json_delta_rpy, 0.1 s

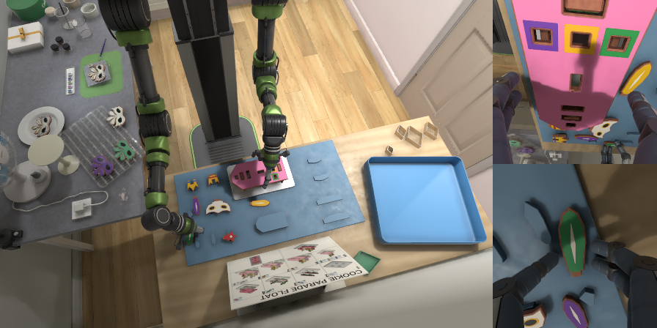R 661 -226 27, 0 -1 -100, -30 -95 1, 37, tips 0 -28 145, 12 26 147, -12 27 146. L 495 106 98, 0 -26 -96, 100 0 0, 126, tips 0 72 145, 12 -71 147, -12 -71 147. Base. Camera 904 -37 1172, -38 8 -92, 23 97 -1

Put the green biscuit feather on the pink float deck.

{"right": {"grip": 0.31}, "left": {"position": {"x": 0.1, "y": 0.2, "z": 4.4}}}
